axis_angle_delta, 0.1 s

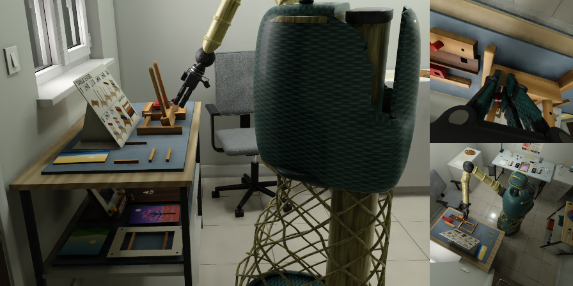R 681 -361 887, 48 21 -85, -40 91 0, 12. Base. Camera -242 1325 1347, 39 -86 -33, -92 -40 -2

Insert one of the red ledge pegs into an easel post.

position: 0.4 0.2 -0.1; gripper: 0.0
base: 0.0 0.0 0.0
